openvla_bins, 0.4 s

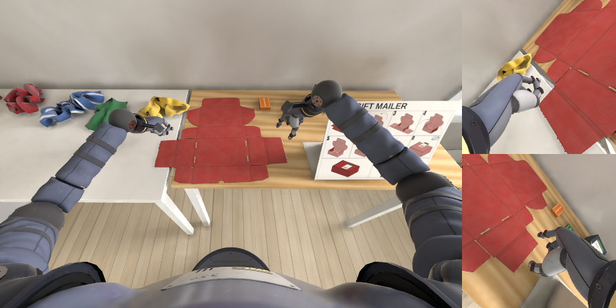R 220 -82 671, 5 72 69, -27 -65 71, 33, tips 19 26 124, 28 106 124, 5 40 64, -10 37 59, -22 37 56. L -290 -69 744, 0 57 82, -22 80 -56, 0, tips 33 -78 95, 28 -106 124, 5 -40 64, -10 -38 58, -22 -37 54. Base. Head 0 55. Camera 1430, 0 -57 -82

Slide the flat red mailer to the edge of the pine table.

109 121 182 127 128 124 87 128 128 128 128 128 128 128 128 128 128 128 128 128 128 128 128 128 128 128 128 128 0 128 128 128 128 128 128 128 128 128 128 128 128 128 128 128 128 128 128 128 128
